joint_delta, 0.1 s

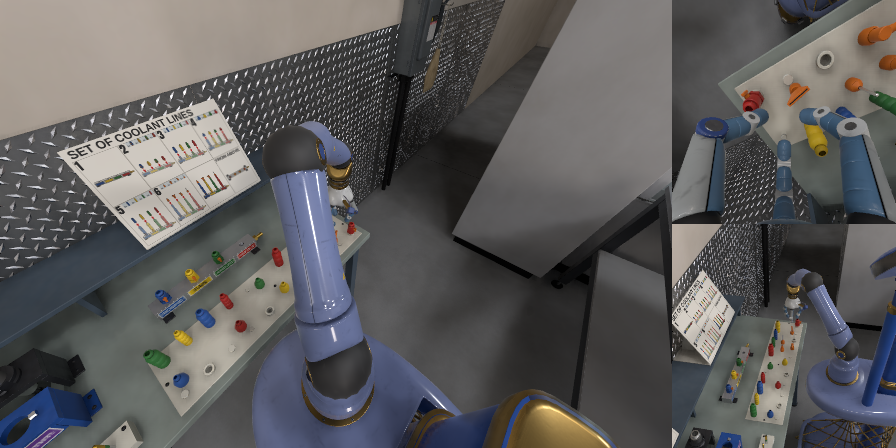R joints 28 37 -32 95 23 55 -100, 369 -379 103, 0 1 -100, 85 53 1, 41, tips 0 -29 146, 25 14 146, -25 15 146. Torso joints 531. Base. Camera -10 90 730, 43 -52 -74, -77 -64 0

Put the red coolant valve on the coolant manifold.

R581504554472464500286500i500499500m500500500 B500500500
